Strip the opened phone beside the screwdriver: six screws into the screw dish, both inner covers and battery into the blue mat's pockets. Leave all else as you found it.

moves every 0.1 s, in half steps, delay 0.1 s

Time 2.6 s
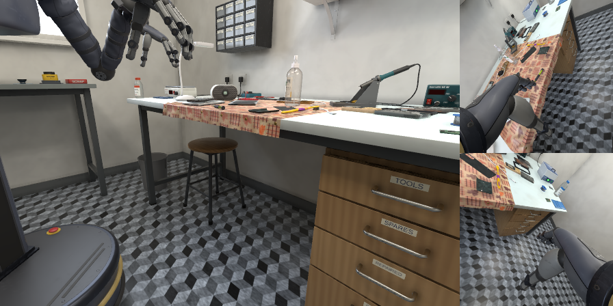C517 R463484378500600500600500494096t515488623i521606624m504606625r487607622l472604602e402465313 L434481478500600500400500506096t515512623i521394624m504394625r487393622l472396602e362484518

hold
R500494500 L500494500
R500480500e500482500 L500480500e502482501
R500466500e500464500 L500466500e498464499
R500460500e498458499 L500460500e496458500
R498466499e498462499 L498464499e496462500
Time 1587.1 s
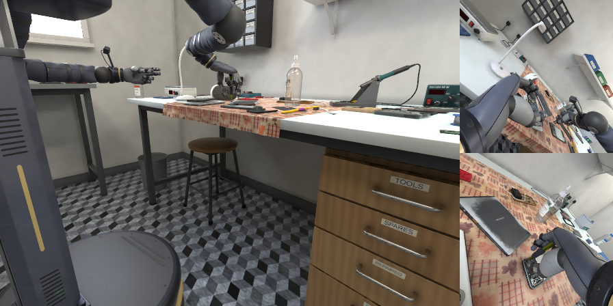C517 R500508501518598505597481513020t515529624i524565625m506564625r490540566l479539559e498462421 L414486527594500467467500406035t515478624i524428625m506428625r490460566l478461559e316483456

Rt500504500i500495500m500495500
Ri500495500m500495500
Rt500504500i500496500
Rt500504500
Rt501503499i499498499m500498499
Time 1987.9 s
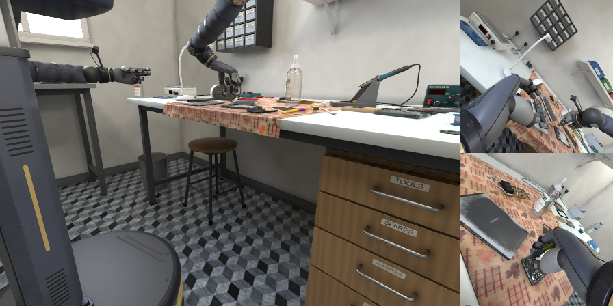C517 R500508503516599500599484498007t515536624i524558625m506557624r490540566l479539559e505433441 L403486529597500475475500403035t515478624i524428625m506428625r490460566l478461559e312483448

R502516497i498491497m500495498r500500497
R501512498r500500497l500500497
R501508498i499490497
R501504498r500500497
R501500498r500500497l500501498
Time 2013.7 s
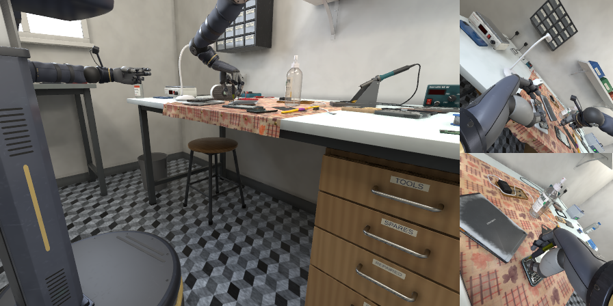C517 R502508502516599499599484496022t515528624i524566626m506565625r490541560l479539554e506432441 L403486529597500475475500403035t515478624i524428625m506428625r490460566l478461559e312483448

R499512497r500499505l500500502
R500516496501498503500r500500502
R499516494500496504500r500500502l501500502
Ri500499499
Rl500500502
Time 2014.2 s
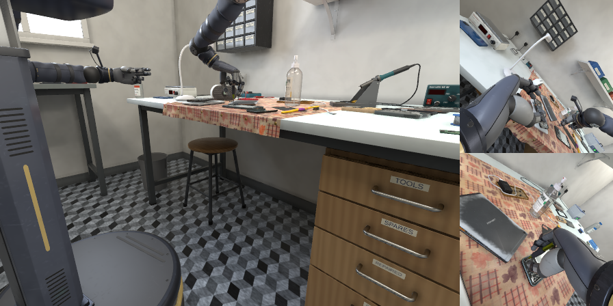C517 R502508502516599500599484497023t515528624i523566626m506565625r490541565l479539557e507432440 L403486529597500475475500403035t515478624i524428625m506428625r490460566l478461559e312483448

hold
Rl500500501
hold
R501516498
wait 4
R498516499
Rt500505500i500497500m500496500
R498516499
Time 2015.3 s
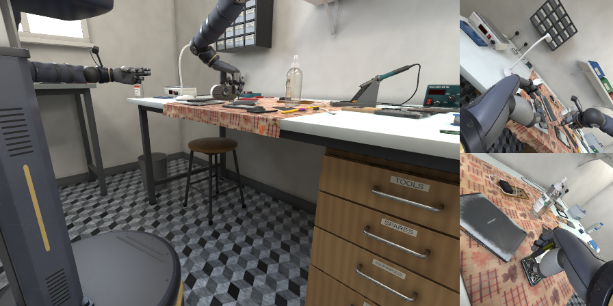C517 R502508502515599500599485498023t515528624i523565625m506565625r490540566l479539559e507432440 L403486529597500475475500403035t515478624i524428625m506428625r490460566l478461559e312483448

Rt500505500i500497500m500496500
Rt500505500i500496500m500496500
Rt500505500m500496500
Rt500505500i500496500m500496500
Rt500503500i500496500m500496500
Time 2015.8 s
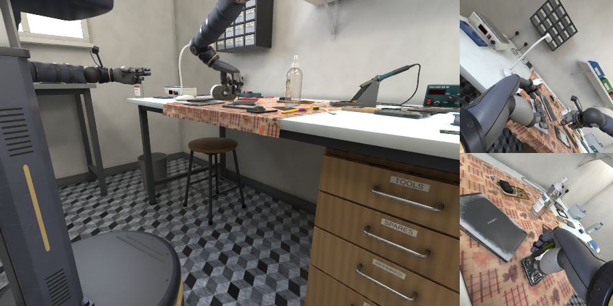C517 R502508502515599500599485498010t515535625i523560625m506559625r490540566l479539559e506432440 L403486529597500475475500403035t515478624i524428625m506428625r490460566l478461559e312483448

Rt501506498i500498499m500498499r500500499
Rt501513495i499495498m500496498r500500497l500501498
Rt502518492i498492496m500494496l501500497
Rr500500497l501501497
R501518498t502518493i498490497m500493497r500500497l501501498
R501520498r500500497l501500498
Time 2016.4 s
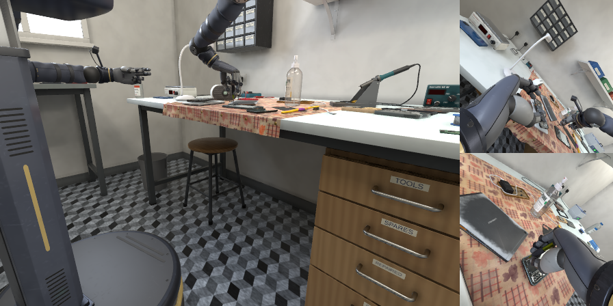C517 R501508502515599500599485498003t515539624i523559625m506555624r490540563l479539557e506432440 L403486529597500475475500403035t515478624i524428625m506428625r490460566l478461559e312483448

R501520498499494502500m499494498r500500497l500500498
R499520497499488502500r500500497l500500498
R500520496499484502500
R502520497499482502500m500495497r500501497l500501498
R503520495497478501500
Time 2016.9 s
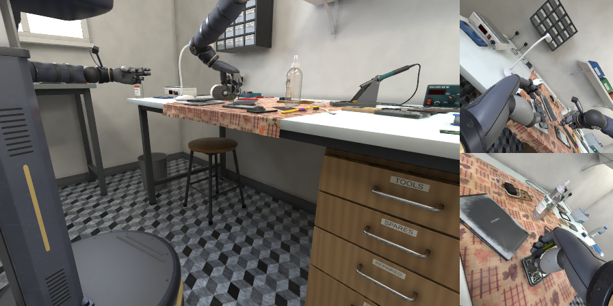C517 R501508502515599501599485505002t515539624i523559625m505553624r490540559l479540554e508432438 L403486529597500475475500403035t515478624i524428625m506428625r490460566l478461559e312483448

R502520494497472501500
R503520495499468502500i499491497r499501499l500501499e520488480
R503520495498466503500
R503520495496462502500
R503520495497460501500
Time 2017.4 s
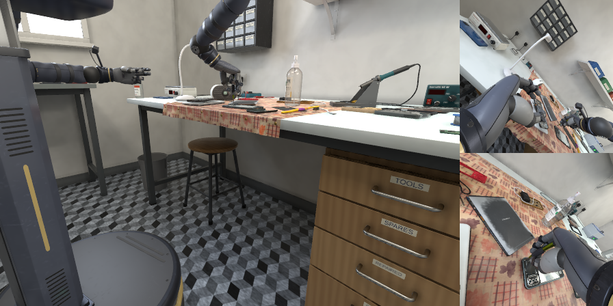C517 R501508502515599505594485531002t515539624i524559625m506553623r490542556l478542552e513428434 L403486529597500475475500403035t515478624i524428625m506428625r490460566l478461559e312483448

R503520495499460502500
R503520495499460502500e521488471
R503520495497460501500e520484472
R503520495497460501500
R503520495499460502500
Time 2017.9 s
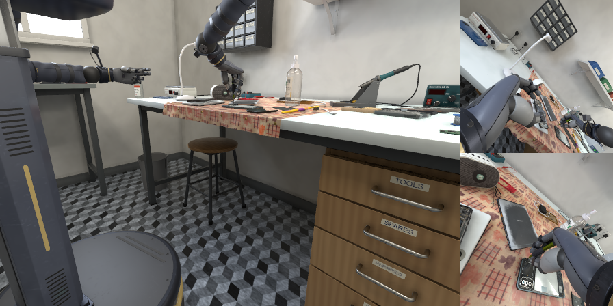C517 R502508501512599510576484563001t515539624i524559625m506552623r490542556l478542551e519423426 L403486529597500475475500403035t515478624i524428625m506428625r490460566l478461559e312483448

R502520497499460502500
R502520497496458502500
R502520497496458502500e511486479
R502520497499460502500t503518493i498490496m500496498r500501499
R502520497499460502500e511504472
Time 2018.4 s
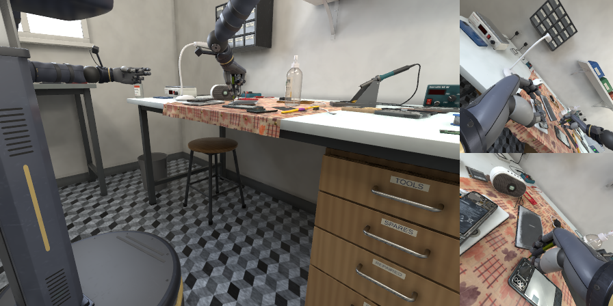C517 R502508501508599513547484587001t515539624i524559625m506552623r490542556l478542551e524419418 L403486529597500475475500403035t515478624i524428625m506428625r490460566l478461559e312483448

R503520495497462501500e511512469
R502520497497464501500e506504483
R501520498499466502500
R501520498498470503500
R501520498496474502500
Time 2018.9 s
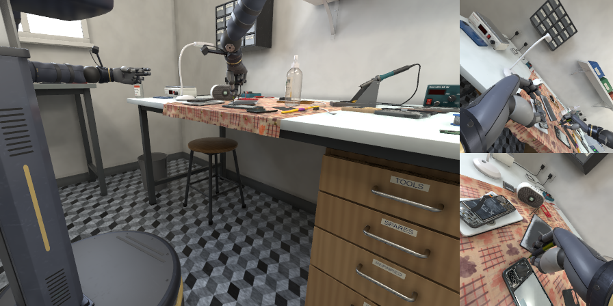C517 R503508501503599516515484598001t515539624i524559625m506552623r490543556l478542551e526417412 L403486529597500475475500403035t515478624i524428625m506428625r490460566l478461559e312484448

R501520498497478501500
R501520498497482501500
R501520498499488502500
R499520497499494502500
hold
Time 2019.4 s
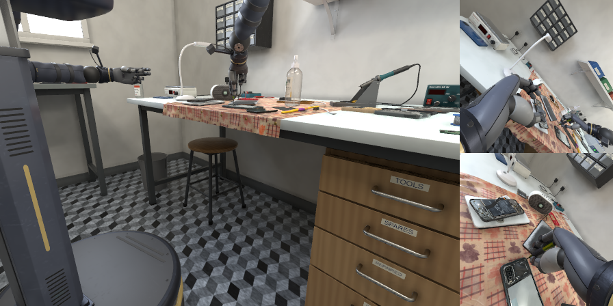C517 R503508501500599516496484599001t515539624i524558625m506552623r490543556l478542551e526415412 L403486529597500475475500403035t515478624i524428625m506428625r490460566l478461559e312483448

R499520497497498501500
hold
hold
R499518497t501510497i499495499m500498499
R498516499497504501500t500501500i500500501m500499500
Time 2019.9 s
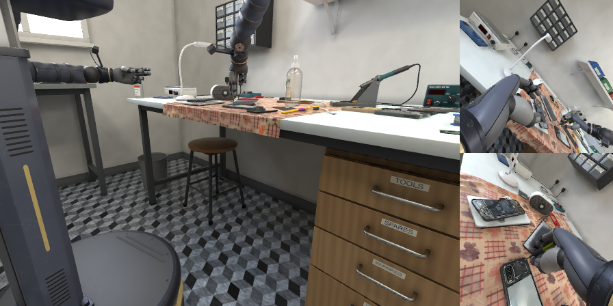C517 R503508501500599516495484599001t515539624i524559625m506552623r490543556l478542551e526414412 L403486529597500475475500403035t515478624i524428625m506428625r490460566l478461559e312483448

R498516499497520501500t500498500i500501500m500502500
R497516498498540503500t500497500i500503500m500503500
R495516497498560503500t500497499i500504499m500504500e494542506
R494516498499576502500t501492500i500508500m500509501r500499502l500499501e485544526
R493516500498584499500i500505500m500511501r500497503l500500503e476540549
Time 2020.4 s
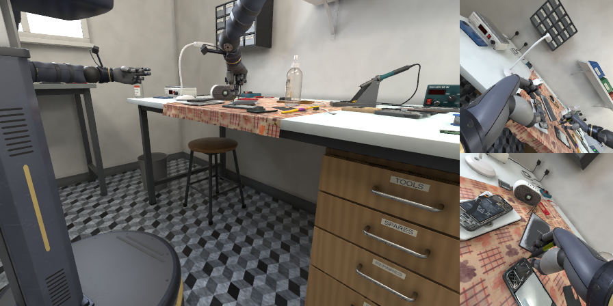C517 R502508501505599514530485594009t514535624i524562625m506556623r490543556l478542551e526419412 L403486529597500475475500403035t515478624i524428625m506428625r490460566l478461559e312483448

R494516501497586501500i499502500m500510502r500498506l500499504e466540564
R496516500497584501500m500504501r500499504e459540567
R497516501497584501500t500499500r500500503l501497504e452544567
R497516501497586501500r500500502l501498503e445546567
R497516501497582501500r500500502l501499503e443542563
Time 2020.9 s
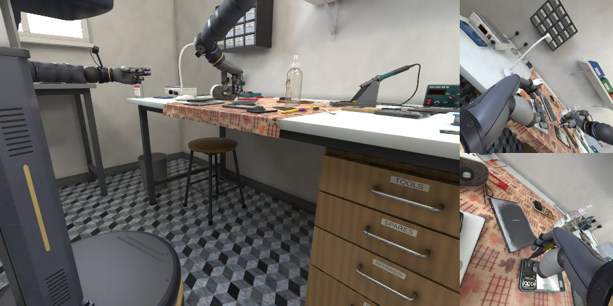C517 R502508502513599507589485544022t515529624i523566625m506566625r490540562l478539557e518428427 L403486529597500475475500403035t515478624i524428625m506428625r490460566l478461559e312483448

R496516502497568501500r500500502e449536550
R496516502497552501500r500500502l500500502e459526538
R498516499497530501500r500500502
Rr500500502
hold
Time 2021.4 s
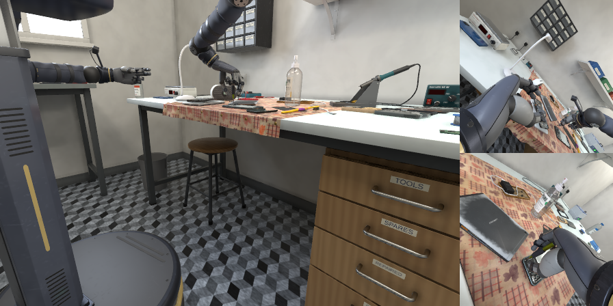C517 R501508503515599500599485498023t515528624i523566625m506566625r490540565l478539560e507435439 L403486529597500475475500403035t515478624i524428625m506428625r490460566l478461559e312483448

hold
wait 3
Rt500504500i500495500m500496500
hold
Ri500495500m500496500
Rt500503500i500495500m500496500
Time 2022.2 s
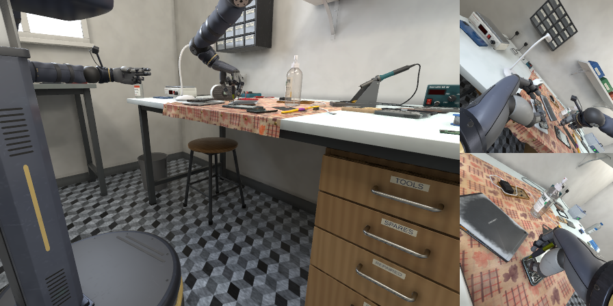C517 R501508503515599500599485498017t515531624i523562625m506563625r490540566l478539560e506435439 L403486529597500475475500403035t515478624i524428625m506428625r490460566l478461559e312483448

Rt500503500i500495500m500496500
Rt500503500i500499500m500496500
Rt500503500m500496500
Rt500503500i500501499
Rt500503499i500495499m500499499r500500499l501500499
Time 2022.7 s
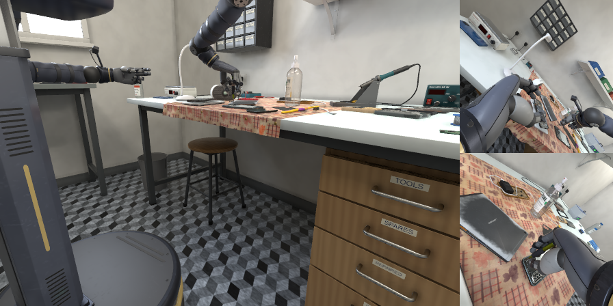C517 R501508503515599500599485498008t515535624i524560626m506558625r490540566l478539560e506435439 L403486529597500475475500403035t515478624i524428625m506428625r490460566l478461559e312483448

Rt501510497i499491498m500497498r500500497l501501498
Rt502516494i498488497m500493496l501500497
Rt502516493r500500497l501500497
R499518497t502517493i498489496m500492497r500500497l501500497
Rm500494498r500500497
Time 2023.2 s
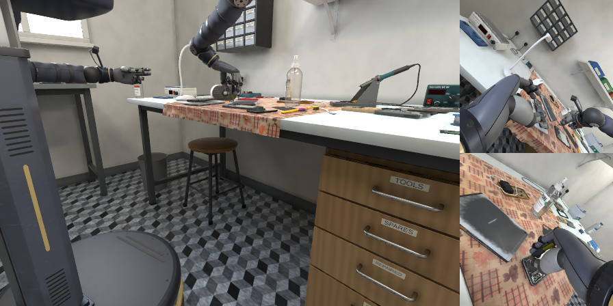C517 R501508503515599500599485498003t515538623i524557626m506555624r490540563l479539557e506435439 L403486529597500475475500403035t515478624i524428625m506428625r490460566l478461559e312483448

R499520497499496502500i497488496r500500497l500500498
R499520497499492502500t502517494r500500497l500500498
R500520496499488502500m499494497l500500498
R500520496499484502500
R500520496498478503500t502516494r500501498l500501498
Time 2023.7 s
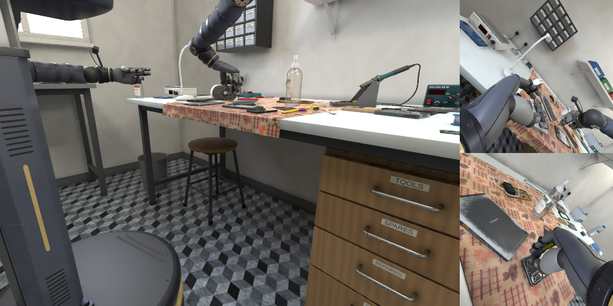C517 R501508502516599501599484503002t515538623i524557626m506553624r490540559l479539553e508435438 L403486529597500475475500403035t515478624i524428625m506428625r490460566l478461559e312483448

R502520494498474503500t502515494i498489496m500496498
R502520494499470502500t501513495
R502520494497466501500t501512496i498490497m501497499r499501499l500501499
R502520494496464502500r499502499e521490475
R503520495496462502500m500498499l500501499e522488474
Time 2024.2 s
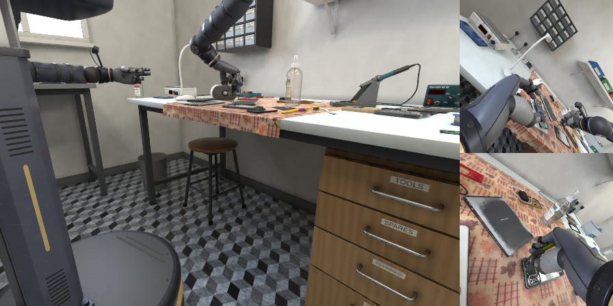C517 R501508502515599505595484528001t515538623i525557626m506552623r490541557l478541551e513432432 L403486529597500475475500403035t515478624i524428625m506428625r490460566l478461559e312483448

R502520494499460502500t501510497i498491497e523488472
R502520494499460502500t501508497i498493497m500499499r500501500e522490469
R503520495496460502500t501507498e522492466
R503520495496458502500t501506498i498494498m501500500e521490468
R502520494497458501500t501508498i498493498m500499500e518486471
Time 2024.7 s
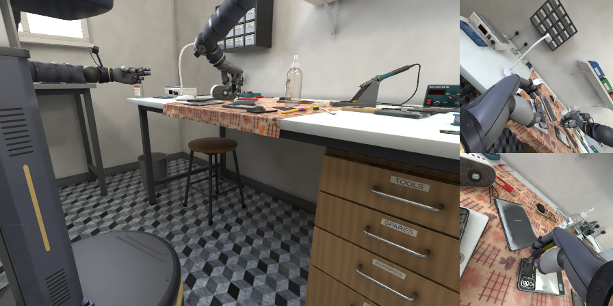C517 R502508502513599510579484560002t515538624i525557626m506553623r490543556l478542551e519427424 L403486529597500475475500403035t515478624i524428625m506428625r490460566l478461559e312483448

R502520494499460502500t501511496i498491497m500498499
R503520495498460503500
R503520495496460502500m500497499
R502520497497460501500t501509497
R502520497497460501500
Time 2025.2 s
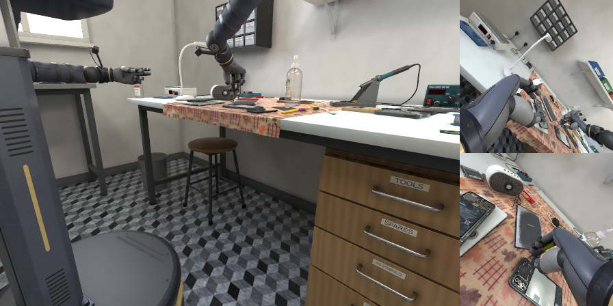C517 R502508501508599513551484585002t515538624i525557626m506553624r490543556l478542551e524423416 L403486529597500475475500403035t515478624i524428625m506428625r490460566l478461559e312483448

R503520495497460501500e508488484
R503520495499462502500m500498499e507486485
R502520497498466503500
R502520497496468502500i497492497
R500520496497472501500t501509497
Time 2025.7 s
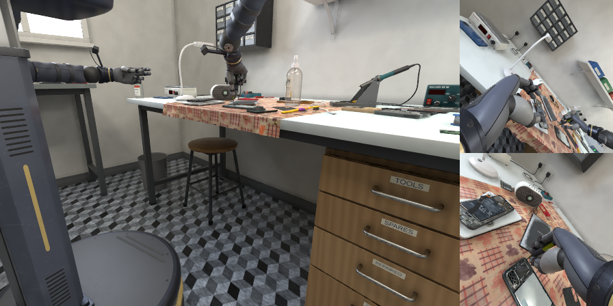C517 R503508501503599516518484597002t515538624i525557626m506553624r490543556l478542551e526418411 L403486529597500475475500403035t515478624i524428625m506428625r490460566l478461559e312483448

R500520496497476501500
R502520497497480501500
R502520497497486501500t501510497i498491497
R500520496497490501500
hold
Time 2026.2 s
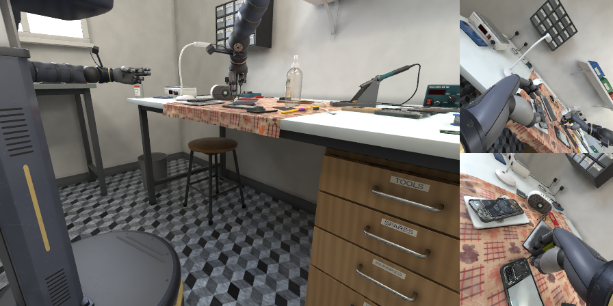C517 R503508501501599516497484599002t515538624i524558626m506553624r490543556l478542551e527415412 L403486529597500475475500403035t515478624i524428625m506428625r490460566l478461559e312483448

hold
hold
R499518497t500505499i499496499m500499500
R499516497496504502500t500499500i500499500m500499500
R499516497496520502500t500498500i500501500m500502500
R497516498497538501500t500497500i500503500m500503500
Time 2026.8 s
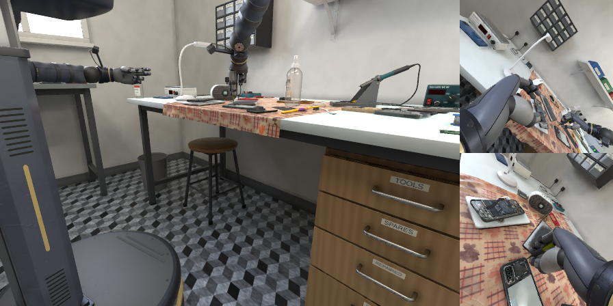C517 R503508501500599515499485599004t515537624i525558627m506553624r490543556l478542551e527414412 L403486529597500475475500403035t515478624i524428625m506428625r490460566l478461559e312483448

R495516497499560502500t500497500i499504500m500505500e494540510
R494516498499578502500t500493500i500509499m500510501r500499502l500499501
R493516500497584501500i499507499m500511501r500499504l501498505
R494516501497584501500t500495500i499504499m500509501l500499504e467542559
R497516501498584499500i499500500m500503501r500499506l501498504e458538568
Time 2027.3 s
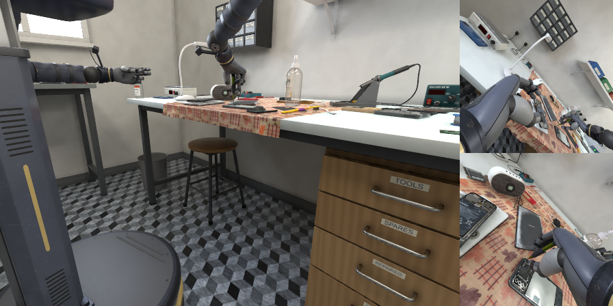C517 R502508502508599513558485580021t515530624i524567625m506564625r490542559l478540553e524423416 L403486529597500475475500403035t515478624i524428625m506428625r490460566l478461559e311484448

R497516501498586499500r500499505l501499504e450544570
R497516501497586501500i500499500r500499505l501499504e447542568
R496516502497582501500r500500502e443542563
R496516502497568501500r500500502e449536550
R497516501497552501500e459524538
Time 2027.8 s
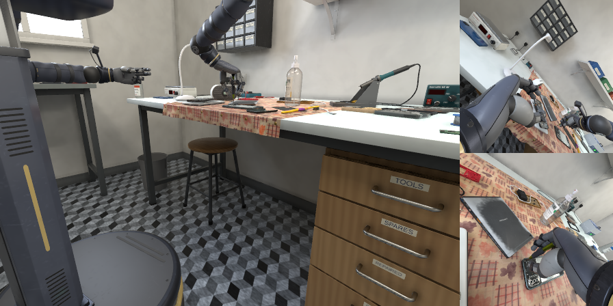C517 R501508503515599503598485516022t515528624i524566625m506566625r490541565l479539559e512433433 L403486529597500476476500403035t515478624i524428625m506428625r490460566l478461559e312483448

R498516499497530501500l500500501e475516520
hold
hold
hold
hold
hold
